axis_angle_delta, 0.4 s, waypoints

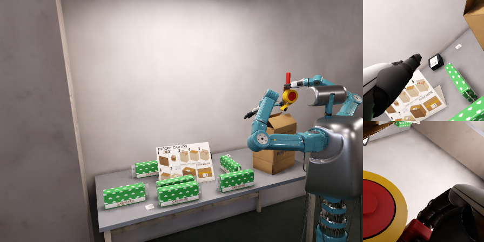R 485 -416 1428, 87 -47 -15, 47 88 0, 16, tips 15 29 124, 23 60 126, 7 60 126. L 386 240 1251, 8 -3 -100, -94 34 -9, 30, tips 55 -104 74, 27 -144 97, 4 -153 102. Base. Camera -349 1580 1607, 71 -67 -21, -70 -72 -5

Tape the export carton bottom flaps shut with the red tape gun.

right position: 0.0 0.0 0.1; rotation: -0.95 0.31 0.00 0.2; gripper: 0.1; thumb: -0.2 2.3 -0.8; index: -0.2 -1.4 -0.5; middle: -0.1 -1.0 -0.4
left position: 0.0 0.0 0.0; rotation: -0.78 -0.58 -0.22 0.1; gripper: 3.0; thumb: -0.1 0.0 0.0; index: 0.0 0.0 0.0; middle: 0.0 0.0 0.0
base: -1.2 -1.0 -0.1
